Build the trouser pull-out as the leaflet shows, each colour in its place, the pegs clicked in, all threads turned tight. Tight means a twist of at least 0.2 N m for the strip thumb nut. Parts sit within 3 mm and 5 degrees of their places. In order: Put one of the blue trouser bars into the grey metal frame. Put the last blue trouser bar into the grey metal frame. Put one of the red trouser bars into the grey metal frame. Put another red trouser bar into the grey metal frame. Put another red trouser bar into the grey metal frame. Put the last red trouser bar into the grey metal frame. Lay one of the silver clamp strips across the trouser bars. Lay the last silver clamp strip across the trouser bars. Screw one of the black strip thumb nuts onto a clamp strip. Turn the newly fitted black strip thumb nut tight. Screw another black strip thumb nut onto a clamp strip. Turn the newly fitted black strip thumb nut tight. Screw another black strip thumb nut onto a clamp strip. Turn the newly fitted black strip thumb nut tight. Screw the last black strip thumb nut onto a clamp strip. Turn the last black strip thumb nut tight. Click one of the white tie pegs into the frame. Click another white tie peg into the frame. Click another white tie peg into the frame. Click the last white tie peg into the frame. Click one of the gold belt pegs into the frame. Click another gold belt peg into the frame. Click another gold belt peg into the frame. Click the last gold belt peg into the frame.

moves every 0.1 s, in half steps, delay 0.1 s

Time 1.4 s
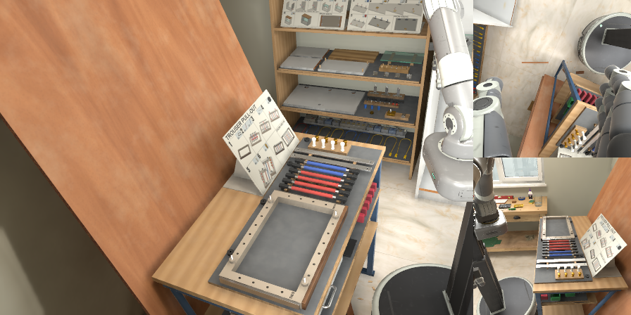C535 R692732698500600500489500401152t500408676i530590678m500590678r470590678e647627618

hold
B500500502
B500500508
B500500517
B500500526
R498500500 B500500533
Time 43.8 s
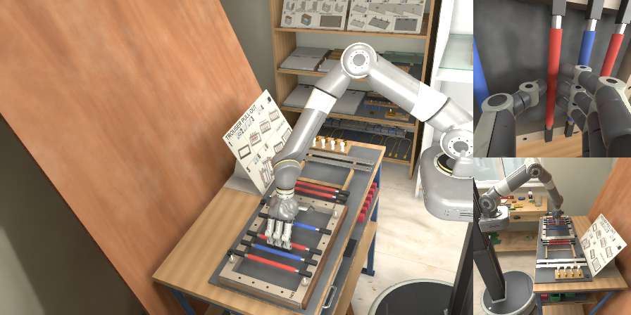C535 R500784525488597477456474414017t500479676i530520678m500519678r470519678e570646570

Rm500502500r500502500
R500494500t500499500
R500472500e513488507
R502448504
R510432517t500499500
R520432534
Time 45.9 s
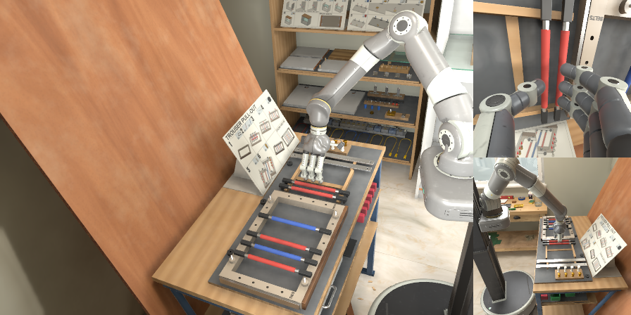C535 R539775599488596476455473415021t500477676i530521678m500521678r470521678e617639604

Re500506504
hold
hold
hold
hold
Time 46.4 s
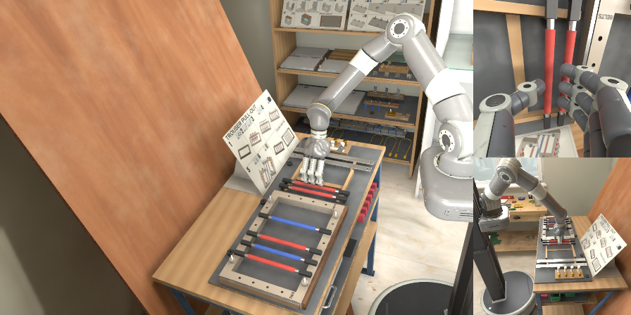C535 R539779599488597477455474415021t500477676i530521678m500521678r470521678e617641605

R500516500
R498532498t500504500i500497500m500495500r500496500
R498536498t500505500i500496500r500495500
R500532500i500496500m500495500
R500518500t500505500i500496500m500496500r500495500
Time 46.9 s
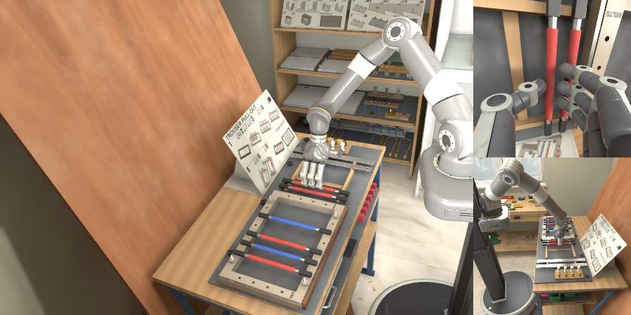C535 R539784599488596477455474415015t500479676i530519678m500518678r470518678e614645607

Rt500502500i500499500m500498500r500499500
Rt500506498i500498499m500495498r500497499
Rt500511495i500495498m500493497r500495497
Rt500513494m500492496r500494497
Rt500513495i500494498m500491497r500493498
R500496500
R500474500
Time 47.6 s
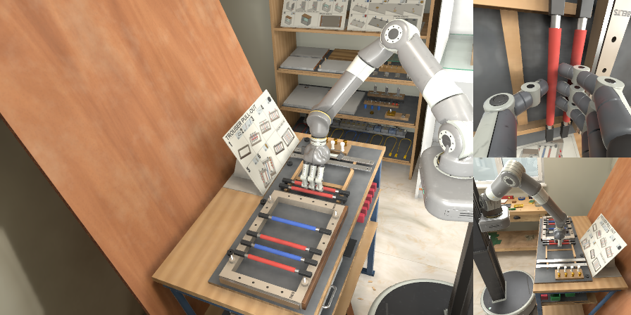C535 R539786599488597477455474415011t500482675i530516678m500516678r470516678e613646608

R500448498
R495430487
R487426472
R470440446
R455462419
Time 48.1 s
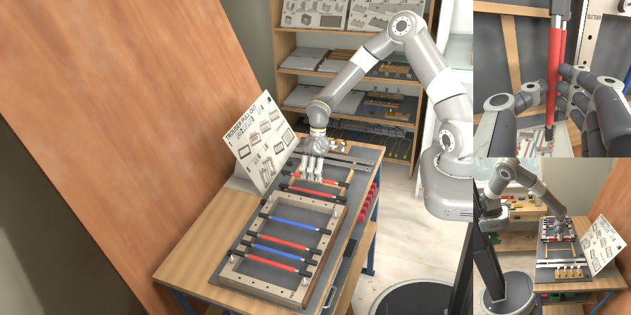C535 R537771595487597478455474415011t500482675i530516678m500516678r470516678e616635600

R443482397
R440494387
R440500383
R438500383
R438500385
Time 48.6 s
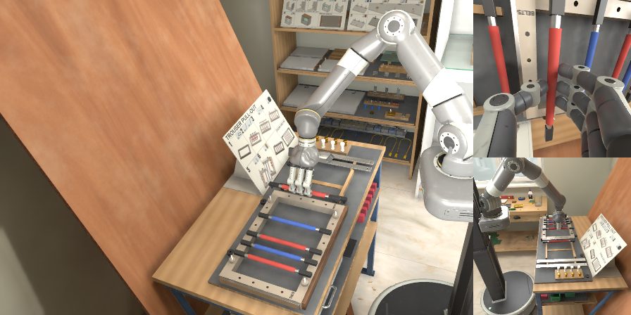C535 R523767568488597477455474415011t500482675i530516678m500516678r470516678e603632591

R442500389e436508457
R448504404
R460512423
R473524449
R485538470
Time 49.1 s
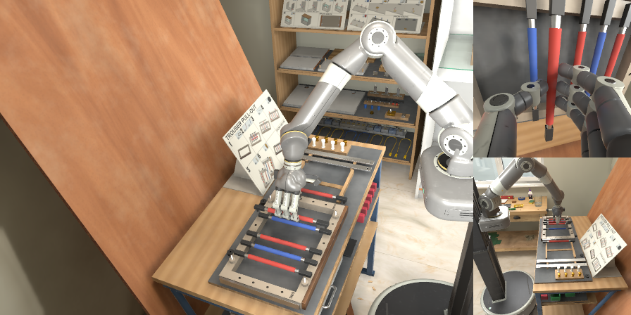C535 R508769540488597477454474415011t500482675i530516678m500516678r470516678e585635578

R493542489
R498538498
R502524500
R502508500
hold
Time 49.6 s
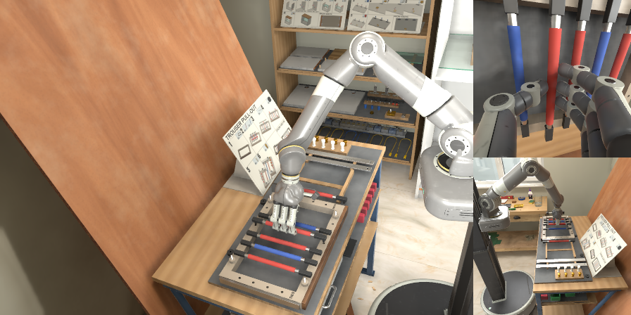C535 R506779536488597477455474415011t500482675i530516678m500516678r470516678e578641577

hold
R500500500
R500502500500498502500
R500504500
R500506500
R500508500
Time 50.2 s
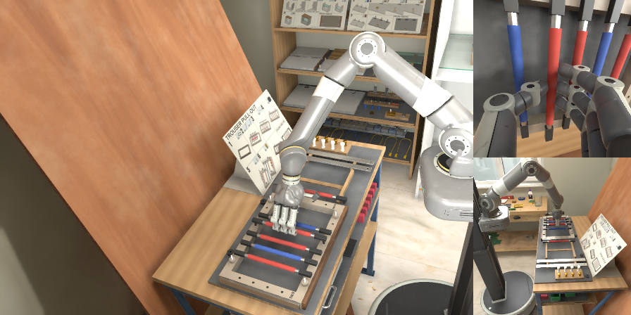C535 R506779536487596477456473414011t500482675i530516678m500516678r470516678e578641577

R500508500
hold
R500502500
hold
hold
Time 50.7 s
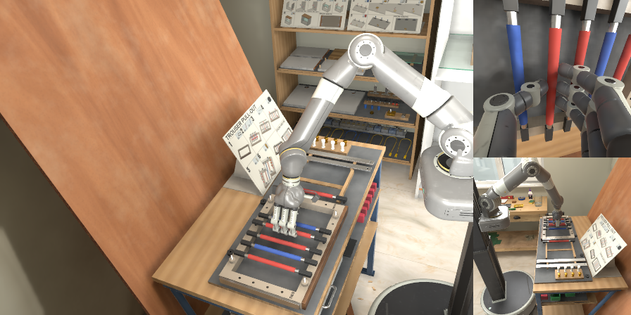C535 R506781536487596477456474414011t500482675i530516678m500516678r470516678e577642577

R500510500t500509497i500495499m500493498r500495498
R500518500t500503499i500498499m500498499r500498499
R500514498t500499500i500501500m500501500r500501500
Rt500498500i500502500m500502500r500502500
R500500498t500497500i500504500m500503500r500504500
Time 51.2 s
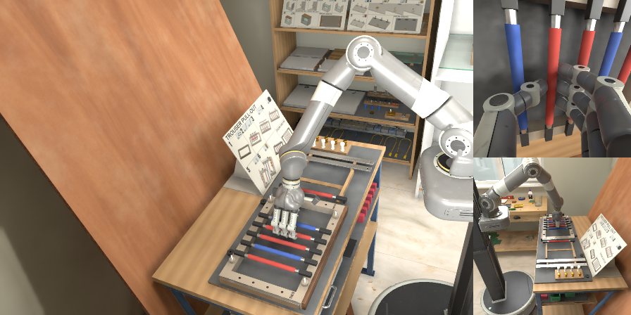C535 R506784536487596477456474414012t500481676i530517678m500516678r470516678e576644577

Rm500503500r500503500
Ri500501500
hold
R500498500t500498500i500500499r500501500
R500478500500500500500i500501500
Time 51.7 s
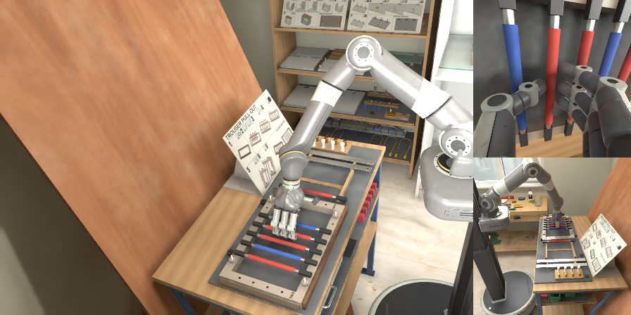C535 R506784536487596477456474414018t500479676i530520678m500520679r470520678e576643577

R502454502i500501500
R509438513m500502500r500501500
R517438532
R531458562
R545480587
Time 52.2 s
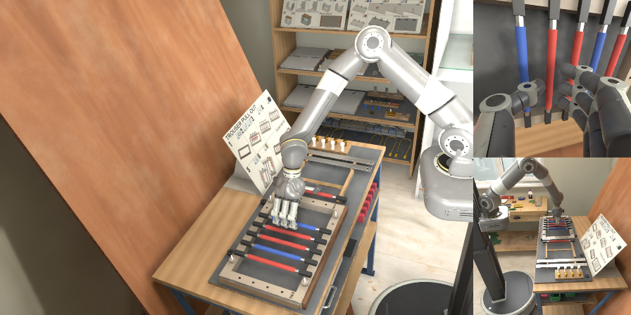C535 R508772539487597477456474414021t500477676i530520677m500521679r470521678e584636578

R553494602i500501501m500500499
R557500609
R557500609500500498500
R559500607
R555502603
